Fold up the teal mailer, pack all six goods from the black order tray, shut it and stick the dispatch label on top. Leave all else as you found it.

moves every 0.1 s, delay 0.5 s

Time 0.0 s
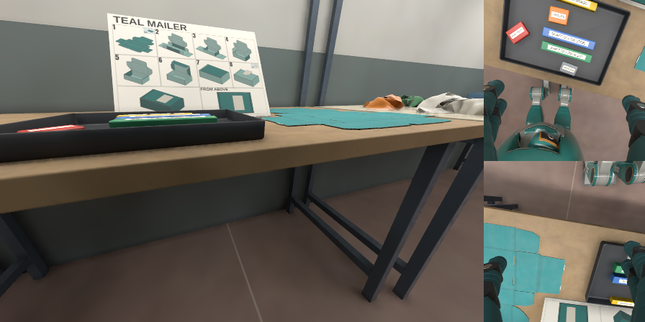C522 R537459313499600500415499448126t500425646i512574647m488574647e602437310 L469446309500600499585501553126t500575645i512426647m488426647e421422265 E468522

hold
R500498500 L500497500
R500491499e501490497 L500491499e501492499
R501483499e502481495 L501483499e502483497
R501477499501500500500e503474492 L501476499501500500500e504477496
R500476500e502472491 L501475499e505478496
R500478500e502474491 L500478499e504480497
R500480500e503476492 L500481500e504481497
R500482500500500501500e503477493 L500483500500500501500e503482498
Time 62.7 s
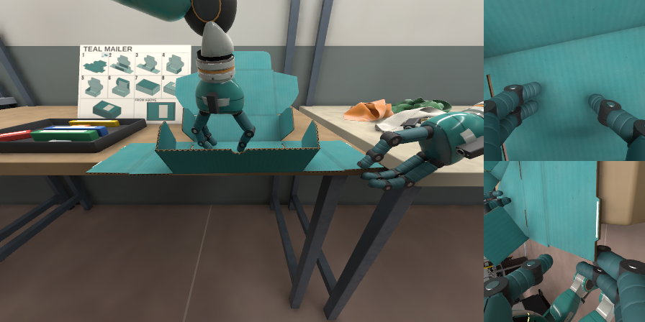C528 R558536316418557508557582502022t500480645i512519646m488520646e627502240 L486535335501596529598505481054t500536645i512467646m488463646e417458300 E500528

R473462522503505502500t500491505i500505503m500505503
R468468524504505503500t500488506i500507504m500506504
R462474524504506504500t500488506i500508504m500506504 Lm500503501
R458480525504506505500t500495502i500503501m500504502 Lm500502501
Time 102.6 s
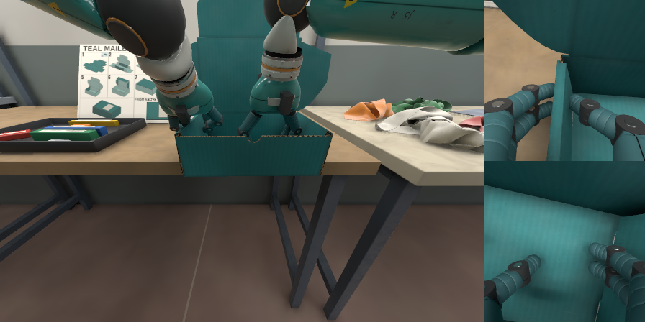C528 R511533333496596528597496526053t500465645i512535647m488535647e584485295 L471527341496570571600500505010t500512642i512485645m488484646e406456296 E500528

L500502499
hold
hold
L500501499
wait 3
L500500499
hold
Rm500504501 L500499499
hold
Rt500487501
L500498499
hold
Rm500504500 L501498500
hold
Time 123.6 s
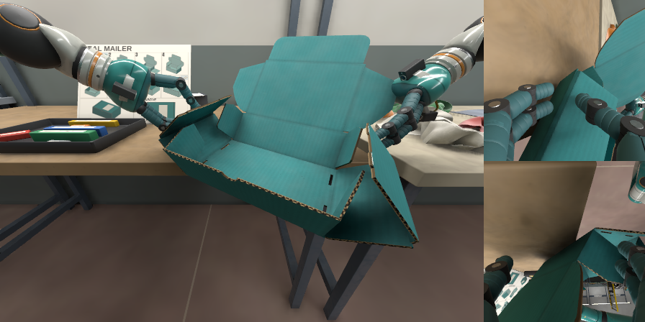C528 R557522332423564498503500400125t500428646i512570647m488570647e621492262 L467518341576552539556417502024t500521645i512480646m488480646e373463269 E500528

Rt500477483i500524485m500524485
Rt500480484i500521485m500521485
hold
hold
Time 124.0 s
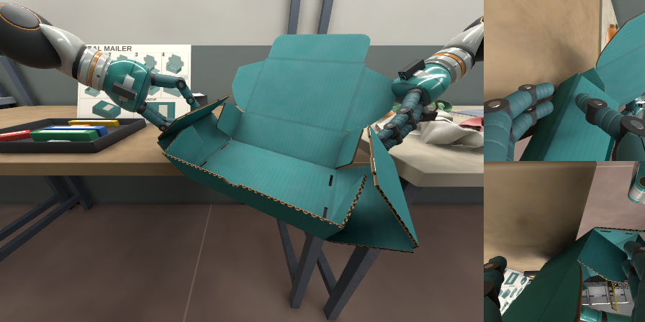C528 R557522332423564498503500400126t500425646i512574646m488574647e621492262 L467518341576552539556417501024t500521645i512480646m488480646e373463269 E500528

Ri500503498m500503498
hold
L500502500t500503500i500497500m500497500
L500505500
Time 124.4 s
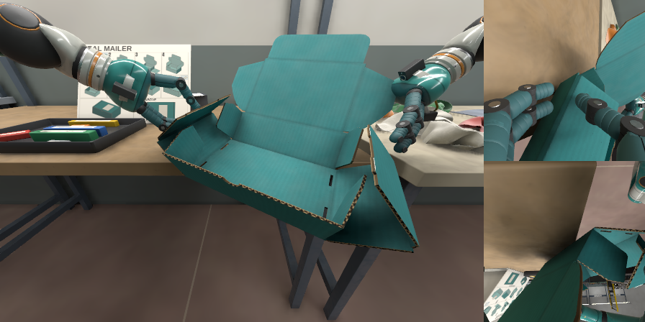C528 R557522332423564498503500400126t500404631i512596634m488596634e621492262 L467518341576552539556417501024t500521645i512480646m488480646e373463269 E500528

L500507500t500505500i500495500m500495500
L500507500
L500507501t500505500i500495500m500495500
L500507501i500496500
L500507500t500505500i500494500m500495500
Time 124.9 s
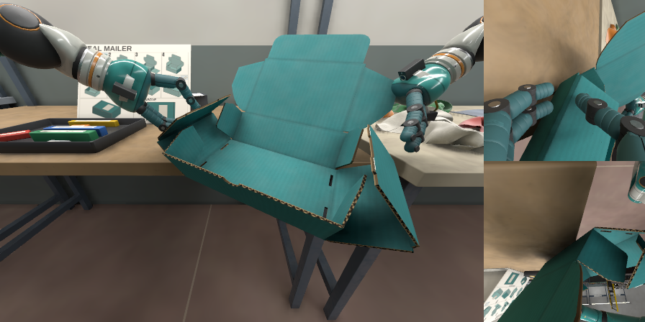C528 R557522332423564498503500400126t500398626i512603628m488603628e621492262 L467519341576552539556417501026t500522645i512479647m488479646e373464269 E500528

L500508499t500504500i500496500
L500508499t500506500i500495500m500495500
L500508500t500505500i500496500m500496500
L500507500
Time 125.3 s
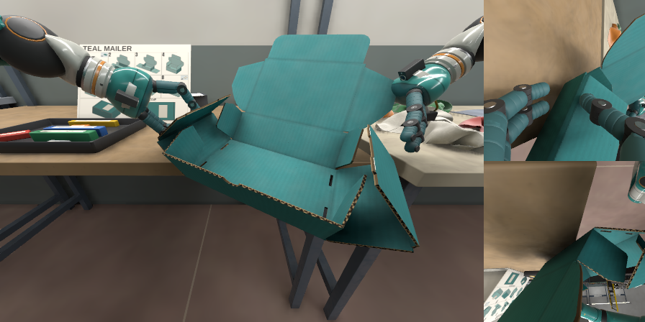C528 R557522332423564498503500400126t500398626i512603628m488603629e621492262 L467522341576552539556417501034t500526645i512475647m488475646e373466269 E500528

hold
hold
hold
Lt500499501
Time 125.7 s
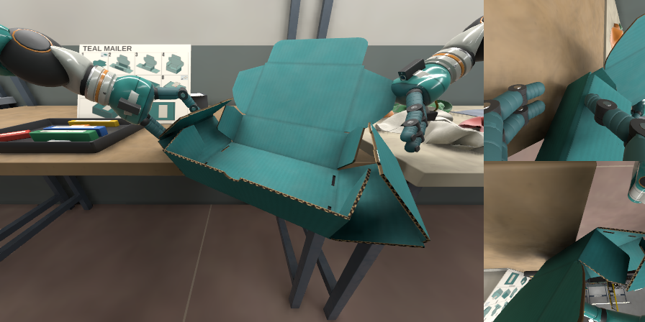C528 R557522332423564498503500400126t500398626i512603628m488603629e621492262 L467525341576552539556417501047t500534645i512469647m488469647e374469269 E500528

Lt500498501
L500499500
Lt500498500
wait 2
R500499501498503502500t500505504i500491505m500491505 Lt500498499
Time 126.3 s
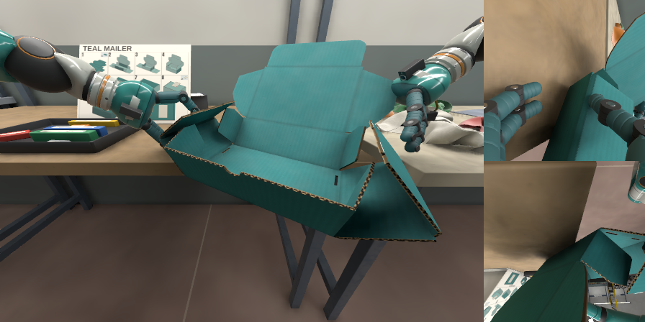C528 R557522332423564498503500400126t500398626i512603628m488603629e621492262 L467526341576552539556417501052t500536645i512467647m488467647e374469269 E500528

R499498501496505504500t500509508i500486509m500486509
R498496501494507506500t500512510
R498495501492509507500t500511510i500488508m500489508
R499495502492509507500t500512509i500489508m500489507
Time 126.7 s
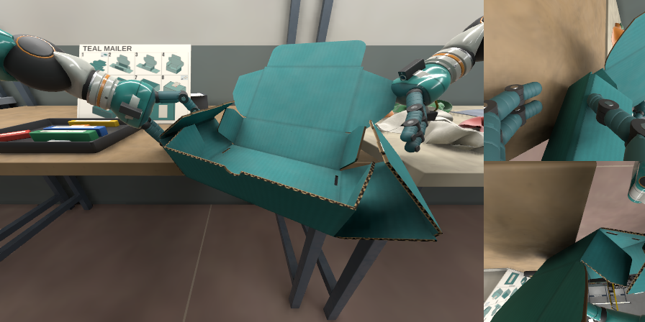C528 R557522332423564498503500400126t500398626i512603628m488603629e621492262 L467526341576552539556417501050t500535646i512467647m488467647e374469269 E500528

R499494503492509508500t500513508i500487508m500486508 Lt500501500
R499494503492509508500t500515508i500487507m500486507
R499495502492509508500t500512505i500486504m500488504
R499494502492509508500t500508503i500488502m500490502
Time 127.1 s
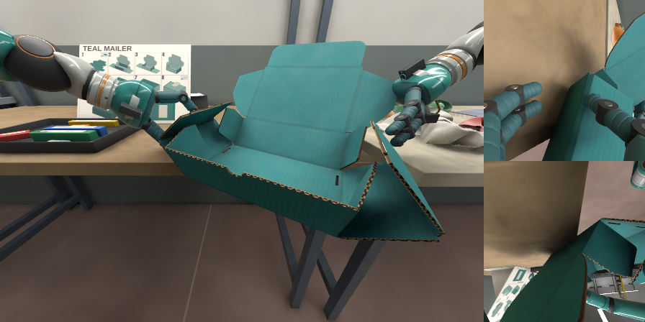C528 R556520333418558500493490401126t500409635i512589637m488589637e622493260 L467526341576552539556417501049t500533645i512467647m488467647e374469269 E500528

R498494502491509508500t500505501i500488501m500488501
R499495502491509507500t500504500i500488500m500487500
R499495503492509507500t500505500i500488500m500487500
R500495503492510508500t500510500i500488500m500488500
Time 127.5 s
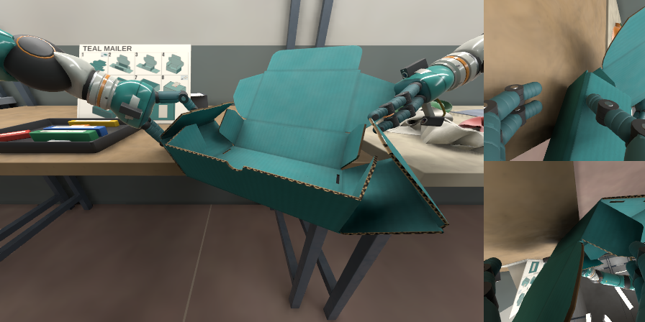C528 R556518334413549504483478404126t500423644i512576645m488576645e622495259 L467526341576552539556417501049t500534645i512467647m488467647e374469269 E500528

R500495503492510508500t500510500i500488500m500487500
R500495503492509508500t500510500i500489500m500488500
R500494504492509508500t500508499m500492500
R500495504492509507500t500509499i500495500m500495500
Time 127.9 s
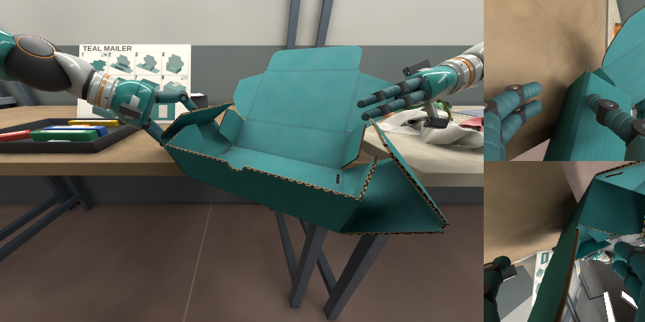C528 R555515335409540511473463411113t500430646i512561647m488561647e623496256 L467526341576552539556417501049t500534645i512467647m488467647e374469269 E500528

R501495503492508507500t500509500i500495500m500495500
R501497502494506506500t500510500i500495500m500495500
R500498502496505504500t500511500i500495500m500495500
R500499501t500505500i500499500m500499500
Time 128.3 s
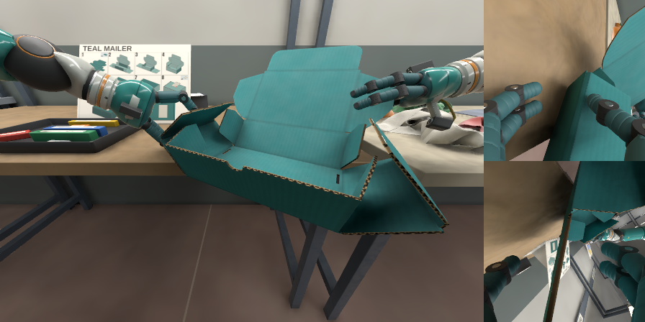C528 R555512337407530521466447422085t500443646i512546646m488545646e624498252 L467526341576552539556417501049t500534645i512467647m488467647e374469269 E500528

Rt500504500i500494500m500494500
R500500500500500500500t500502500i500498500m500498500
Rt500507500i500495500m500495500
R499500500499500500500t500503500
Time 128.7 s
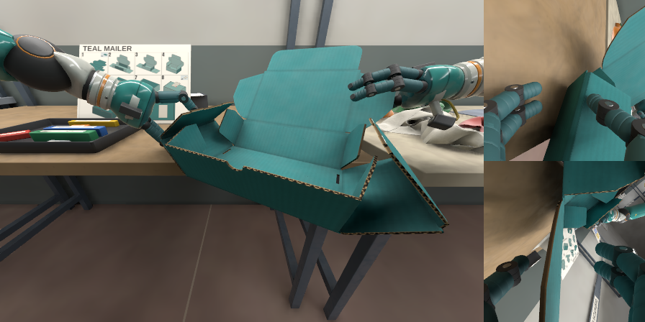C528 R556510338407524527464437431069t500454645i512541647m488540646e625499249 L467526341576552539556417501049t500534645i512467647m488467647e374469269 E500528

R499501502498500500500t500510500i500495500m500495500
R500502505497500500500t500508500i500491500m500492500
R500502506496499500500t500512500i500488500m500488500
R500502505497499500500t500503500i500497500m500497500
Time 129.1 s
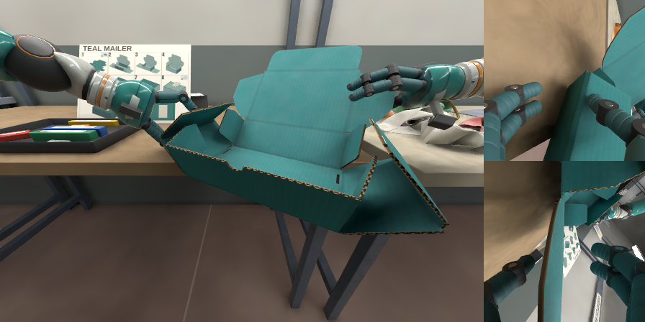C528 R556510339407524528463437432062t500458645i512538647m488537646e625499249 L467526341576552539556417501049t500534645i512467647m488467647e374469269 E500528

R499501503498500500500t500512497i500492498m500491498
Rt500505500i500496500m500497500
Rt500510498i500492499m500492499
Rt500500501i500499501m500499501
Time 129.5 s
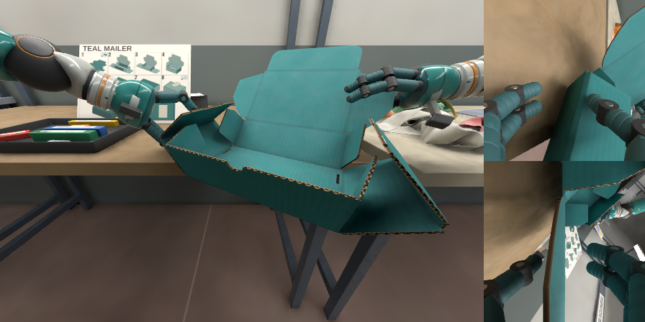C528 R556511340407525527463434434047t500467646i512531647m488531647e625498250 L467526341576552539556417501049t500534645i512467647m488467647e374469269 E500528

Rt500503501i500496501m500496501
Rt500502502i500497501m500497501
Rt500503501i500495500m500495500
Rt500505500i500494500m500495500
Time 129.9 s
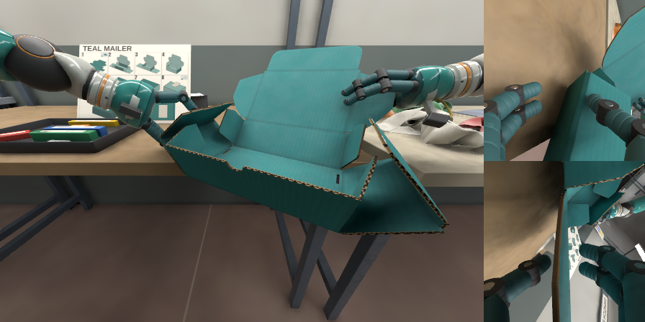C528 R555511341407525526464433436029t500477644i512524646m488523646e624498253 L467526341576552539556417501049t500534645i512467647m488467647e374469269 E500528

Rt500506500i500494500m500495500
Rt500506500i500495500m500495500
Rt500505500i500494500m500495500
Rt500506500i500494500m500495500
Rt500506500i500494500m500495500
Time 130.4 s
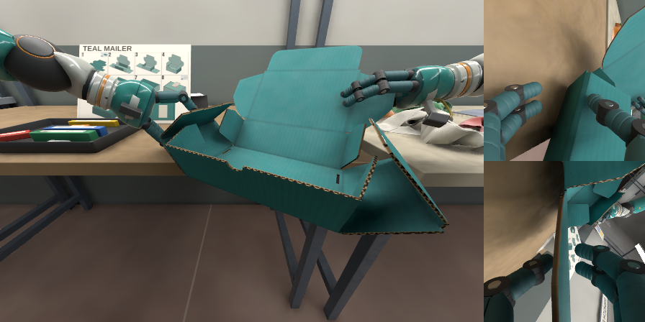C528 R555511341407525526464433436020t500481646i512518647m488518647e624498253 L467526341576552539556417501049t500534645i512467647m488467647e374469269 E500528

Rt500506500i500494500m500495500
Rt500501500i500497500m500494500
Rt500503498i500497498m500498499
Rt500513494i500490495m500492496
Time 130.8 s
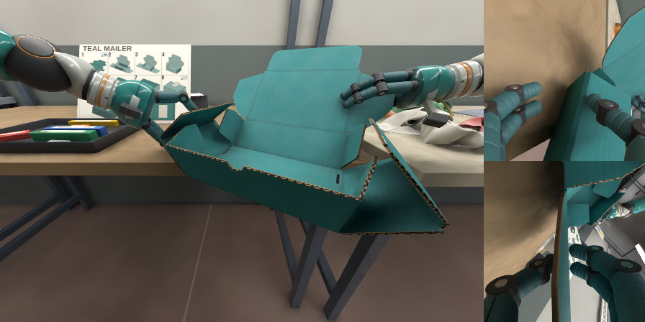C528 R555511341407525526464433436009t500487646i512513647m488513647e624498253 L467526341576552539556417501049t500534645i512467647m488467647e374469269 E500528

Rt500522487i500483491m500486492
Rt500527484i500479489m500482490
hold
Rt500524485 L499498500t500505500i500496500m500495500
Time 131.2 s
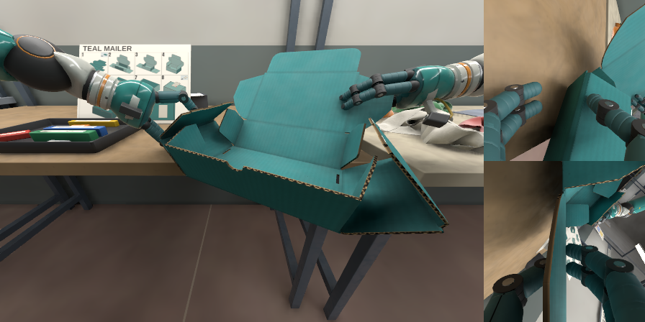C528 R555511341407525526464433436001t500491647i512509648m488508647e624498253 L467526341576552539556417501049t500534645i512467647m488467647e374469269 E500528

L494488500t500507500i500494500m500493500
R500499500501500500500 L488478500499499500500t500504500i500496500m500496500
R497497502503498499500 L486477500494497499500t500510500i500490500m500490500
R493496506504497498500 L486483499488494498500t500504500i500496500m500496500
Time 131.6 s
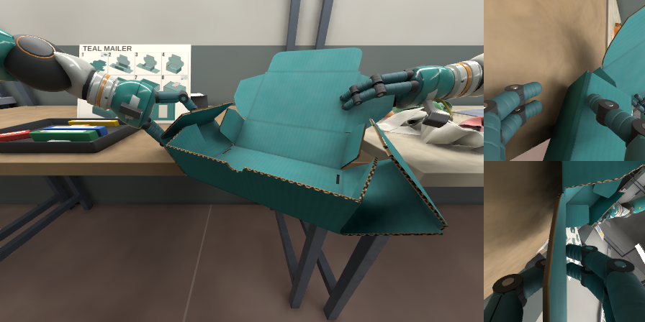C528 R555511341407525526464433436000t500493645i512508646m488507646e624498253 L467526341576552539556417501049t500534645i512467647m488467647e374469269 E500528

R490494510506496497500 L489492500485493497500t500511500i500488500m500489500
R488493511508494496500 L492499499483493497500t500503500i500496500m500497500
R488492511508494496500 L493502499483493498500t500510500i500489500m500489500
R488492511508494496500 L493502500484492498500t500503500i500497500m500496500
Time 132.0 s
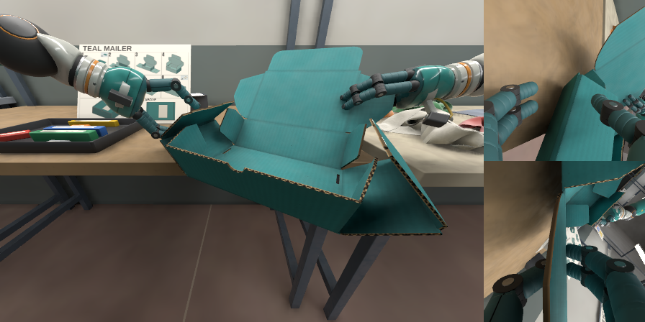C528 R555510341407525525464434434000t500493645i512508646m488507646e624498253 L463519341575553539555417506061t500540645i512462647m488461647e371464266 E500528

R488493510509494496500 L493502499484492497500t500511500i500489500m500489500
R488493510509495496500 L493501499484492497500t500503500i500497500m500497500
R487493509509495497500 L493503500484492498500t500510500i500490500m500490500
R488494509509494497500 L493503500484493498500t500503500i500498499m500498499
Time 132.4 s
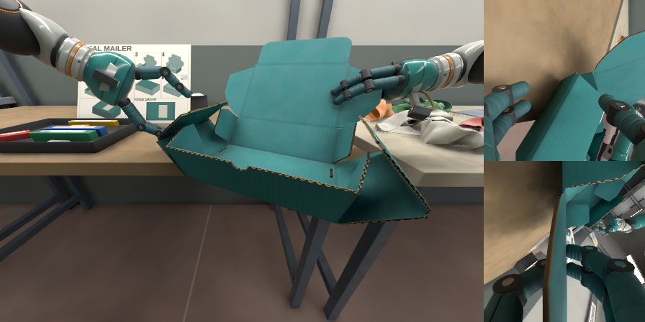C528 R550507346406528520467443425000t500493645i512507646m488507646e620497261 L459517340574559534550419532078t500548645i512453647m488453647e371460266 E500528

R489495508509494497500 L493502499484493497500t500510500i500491500m500491500
R489495508509494497500 L493502499484492497500t500504500i500498499m500498499
R489495507509494497500 L493502499483492497500t500509500i500490500m500490500
R489495507509494498500 L493502499483493498500t500504501i500498500m500498500e504495505
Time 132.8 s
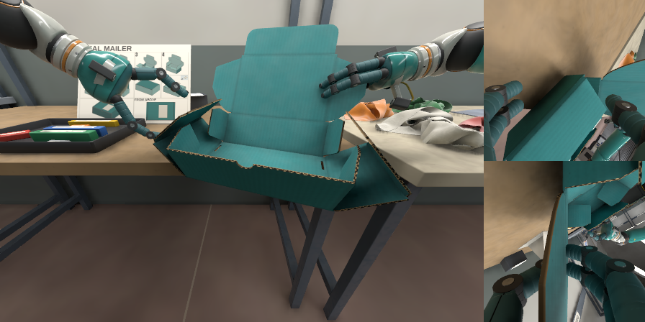C528 R544504350406530516471456415000t500493645i512508646m488507646e615496268 L456518340572563528541428556094t500556645i512445647m488445647e372458267 E500528

R490496507509494498500 L493502499484493498500t500508500i500490500m500490500
R490497506510494498500 L493502500485492497500t500502500i500498500m500499500
R490497505510494499500 L493503499484492497500t500508499i500491499m500491499
R490498506509494499500 L493503499484493498500t500502500i500498500m500498500
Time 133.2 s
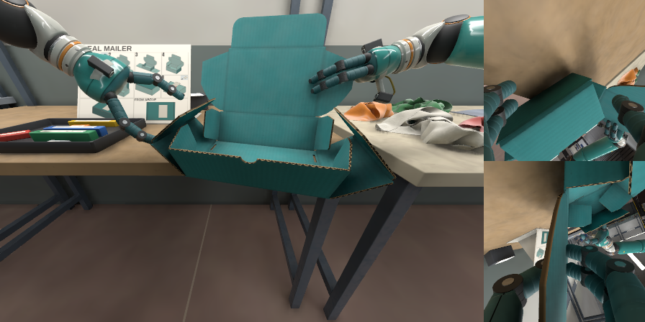C528 R540502353406532512477467408000t500493645i512508646m488507646e611495273 L453519339572566521532441574107t500564646i512439647m488439647e372458267 E500528

R491498506509494499500 L493502500484493498500t500510497i500490497m500489497
R492498505510494499500 L493502499484492497500t500502500i500498500m500497500
R492499504510495499500 L493503499484492497500t500510495i500490495m500490495
R493499504509495500500 L493503499485493498500t500500499i500499500m500499500
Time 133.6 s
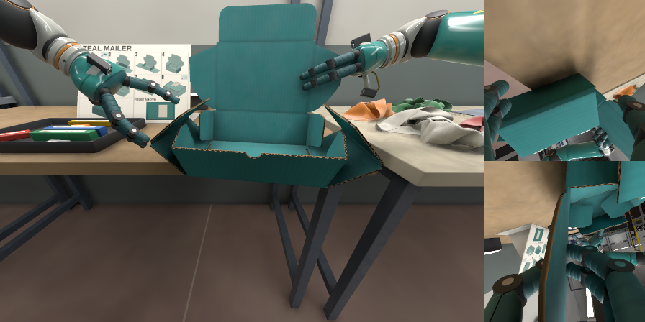C528 R535501355406533507487483402000t500493645i512508646m488507646e605494279 L449520339574567512518463591123t500571646i512431647m488431647e374457269 E500528

R494499504507495500500 L495502499488495498500t500508495i500491495m500492495
R496499503505497500500 L497501500492496499500t500514489i500485490m500485490
R497499501503499500500 L498501500495498500500t500522483i500477485m500478485
Lt500517486
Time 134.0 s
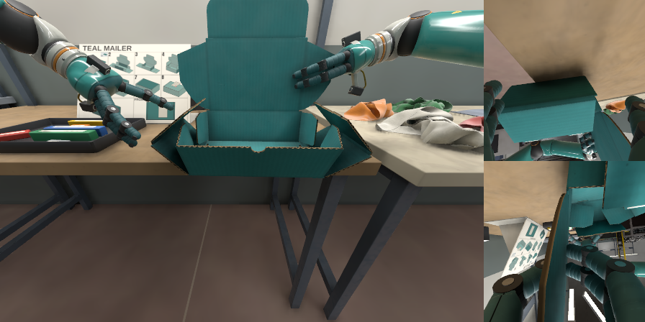C528 R532500357406534504495495400000t500493645i512508646m488506646e601493282 L447520338575566505508483598126t500578644i512424645m488423645e375458271 E500528

Lm500489492
hold
L501501499
L509505495501501500500
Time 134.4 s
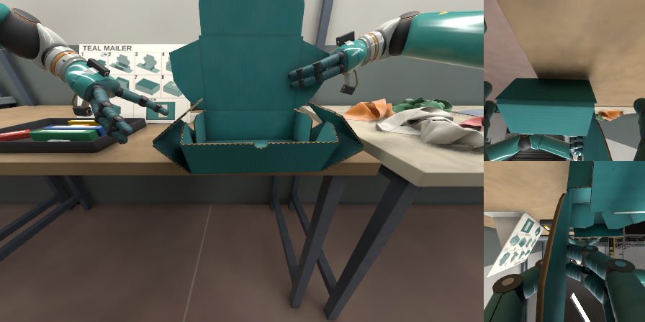C528 R529500358406534501500505400000t500493645i512508646m488506646e598492285 L445521338576564501500499600126t500588637i512413639m488413639e376459272 E500528

L518511491502501500500
L524515487502502499500
L526517486502502499500
L526516488502502500500
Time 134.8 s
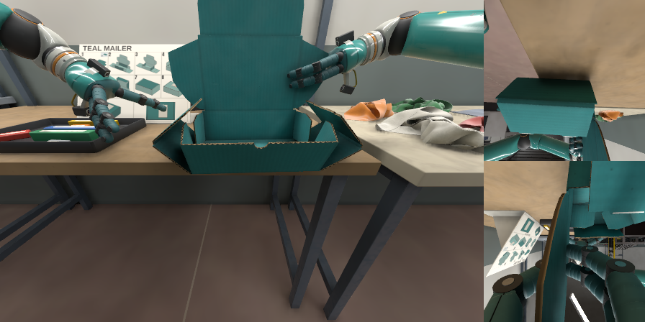C528 R529499358406534501500505400000t500493645i512508646m488506646e598492285 L445521338576564500500500600126t500602626i512398629m488399630e376459272 E500528

L524513491502502500500e507503508
L523511494501502500500
L522508497501502500500
L521507499501502500500
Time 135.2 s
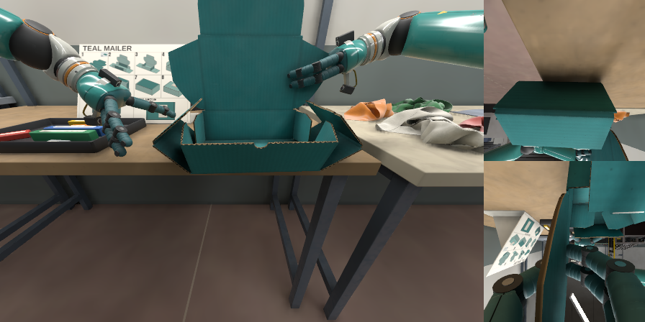C528 R529499358406534501500505400000t500493645i512508646m488506646e598492285 L454527333577564500503497600126t500602626i512398629m488399629e377461273 E500528

L520506500
Ri500478489m500483492 L518505500
L517502501
L516500501
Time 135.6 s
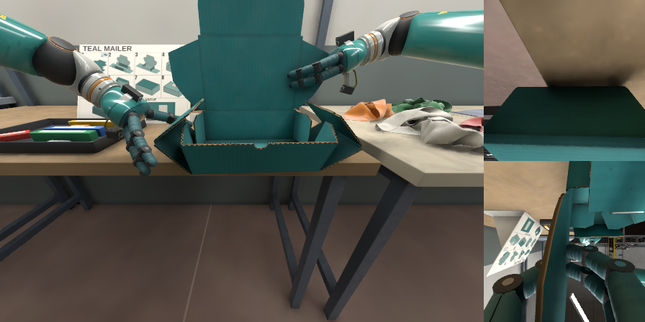C528 R529500358406534501500505400000t500493645i512508646m488506646e598492285 L463532330577564499505496600126t500602625i512398629m488399629e379463276 E500528

L513500501499500500500
L508500500
hold
Lt500499501
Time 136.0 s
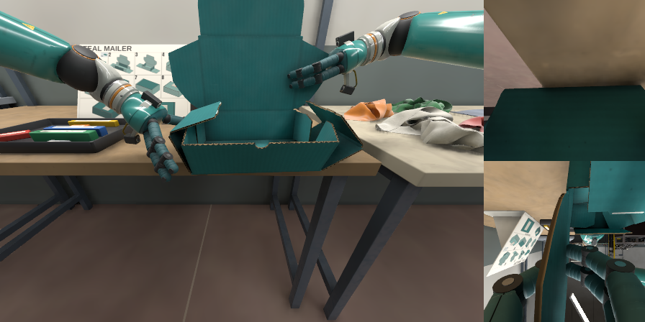C528 R529500358406534501500505400000t500493645i512508646m488506646e598492285 L472534330577564499506495600126t500602625i512398629m488399629e384465281 E500528

hold
L502500499
L504499499500498500500
L506497499500496500500
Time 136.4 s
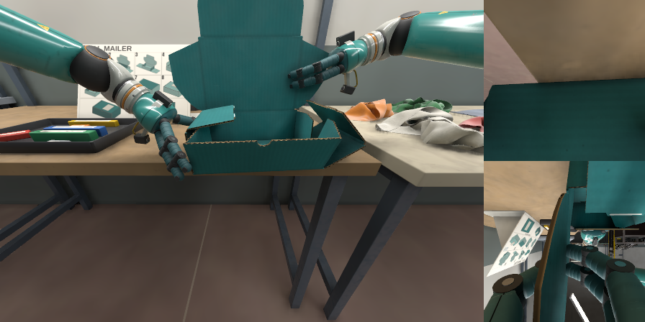C528 R530500358406534501500505400000t500493645i512508646m488506646e598492285 L476534331577564499505496600126t500602625i512398629m488399629e386465282 E500528

L505494499500497500500
R499501500 L503490500500499501500
L502488501500500501500
L501488502m500498499
L501489502499500500500
L501489502499499500500
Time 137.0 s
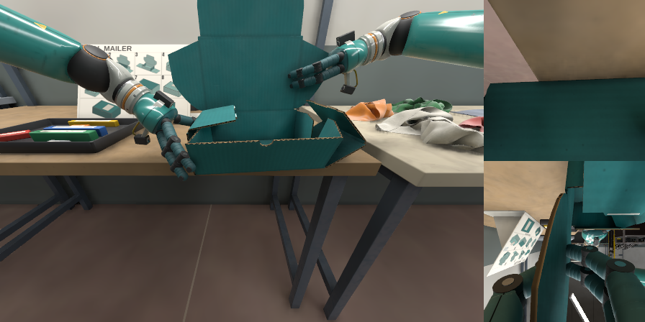C528 R530500359406534501500505400000t500493645i512508646m488507646e598492285 L477534330577564502501496600126t500602625i512398629m488399629e385464282 E500528

L501492501t500499500
Lm500503502
Lm500504503
Lm500505503
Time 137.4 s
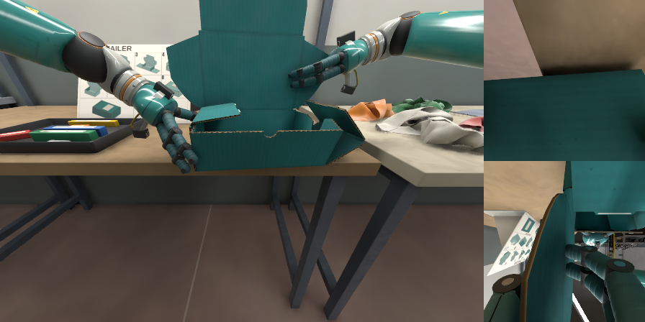C528 R530500359406534502500505400000t500493645i512507646m488507646e598492285 L477530330577564503499496600126t500602626i512398629m488397628e385461282 E500528

Lm500503503
hold
L500499501t500501500
L500501502500501500500
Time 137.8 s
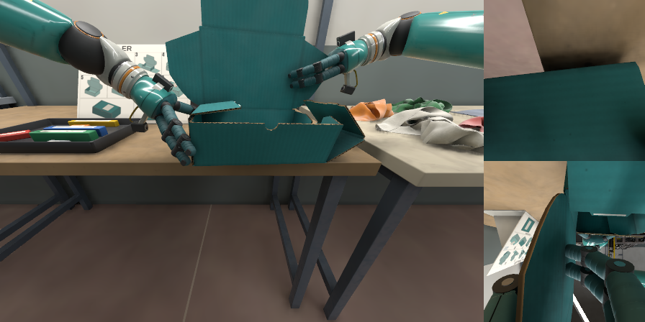C528 R530500359406534502500505400000t500493645i512507646m488506646e598492285 L478527331577564503498497600126t500601626i512398629m488394626e385459282 E500528

L499503504501501499500m500503502
L499505505502502499500
L500505506503502499500m500503501
R499500500 L500506505502502498500
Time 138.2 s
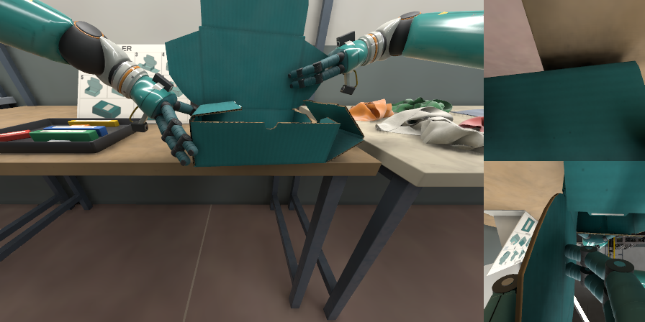C528 R530500359406534501500505400000t500493645i512507646m488506646e598492285 L478527331577564503499497600126t500601626i512398629m488397628e385459282 E500528

L500506505502502498500
L500505505502502499500
L499505505502501499500m500498498
L500504503m500497498
